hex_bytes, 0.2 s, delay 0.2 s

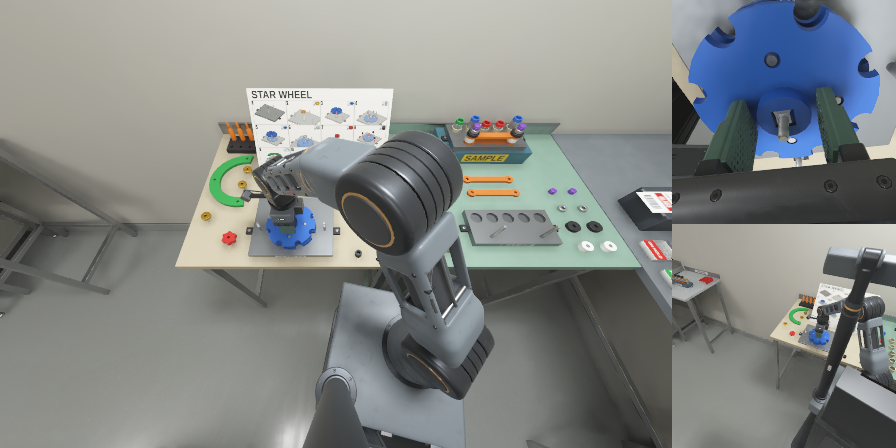R -134 571 339, 0 100 0, 1 0 100, 51. Base. Head 12 60. Camera 638, 0 87 50, 100 0 0

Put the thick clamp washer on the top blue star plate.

63E88B7438478B1A967EF800800800800800
